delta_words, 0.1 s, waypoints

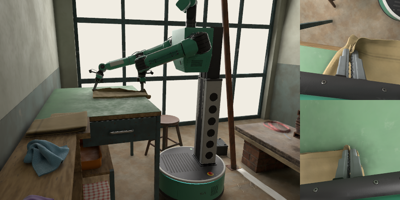R -495 393 1935, -30 85 -43, -26 36 90, 3. L -66 390 1920, 1 98 20, 18 19 -97, 5. Base. Camera 1225, 0 25 97, 100 -1 0

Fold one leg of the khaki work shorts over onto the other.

R left 1 away 3 tipaway 0 open 23 L right 0 tipaway 0 open 25 B500500500
